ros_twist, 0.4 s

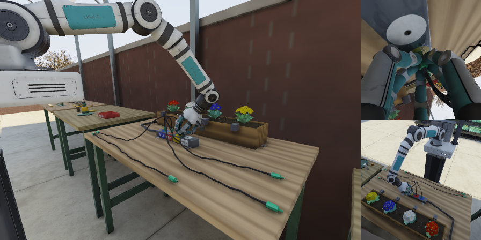R 617 -30 862, -23 59 -77, -27 72 63, 12, tips 0 -12 142, 13 0 147, 10 13 147, -9 12 147, -12 -1 146. Base. Camera 27 -643 1119, 68 70 -22, 72 -70 -3

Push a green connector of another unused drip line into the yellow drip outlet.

twist: {linear: {x: -0.001, y: -0.001, z: -0.002}, angular: {x: 0.00, y: 0.00, z: 0.00}}
gripper: {position: 0.013}
thumb: {thumb_x: 0.000, thumb_y: -0.020, thumb_z: 0.009}
index: {index_x: 0.069, index_y: -0.012, index_z: 0.045}
middle: {middle_x: 0.038, middle_y: 0.049, middle_z: 0.038}
ring: {ring_x: -0.038, ring_y: 0.049, ring_z: 0.040}
little: {little_x: -0.063, little_y: -0.013, little_z: 0.040}
cmd_vel: {linear: {x: 0.000, y: 0.000}, angular: {z: 0.000}}
